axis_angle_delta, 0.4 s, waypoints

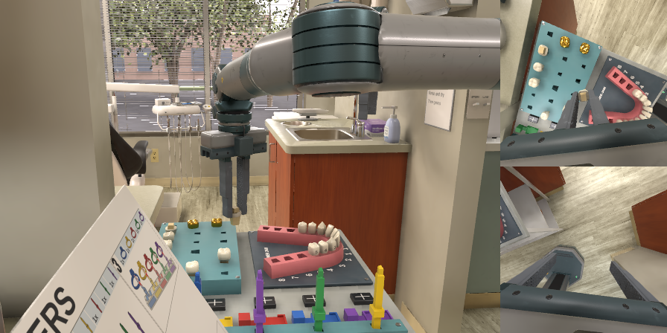R 476 -213 228, 0 0 -100, 0 -100 0, 128. L 636 323 76, 0 0 -100, -50 -87 0, 24. Base. Camera 246 1055 374, 42 -87 -24, -90 -44 0

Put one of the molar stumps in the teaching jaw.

right position: 0.0 0.0 0.0; rotation: 0.29 -0.96 -0.01 0.1
left position: -6.7 -8.9 0.0; rotation: -0.01 0.01 1.00 29.2; gripper: 2.2
base: 0.0 0.0 0.0
